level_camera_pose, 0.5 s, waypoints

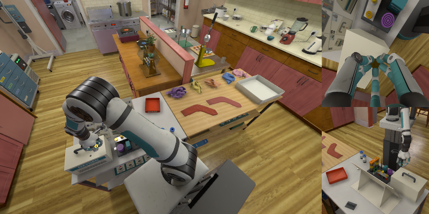R -433 785 309, 0 100 0, -8 0 -100, 19, tips 0 -18 146, 17 -5 146, 10 13 146, -10 14 146, -17 -6 146. Base. Camera 1018, 0 77 64, 100 0 0
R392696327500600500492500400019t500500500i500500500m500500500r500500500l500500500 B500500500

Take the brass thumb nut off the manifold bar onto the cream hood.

R370700314500600500477501403004t500514492i481504489m487482486r512481487l519508488
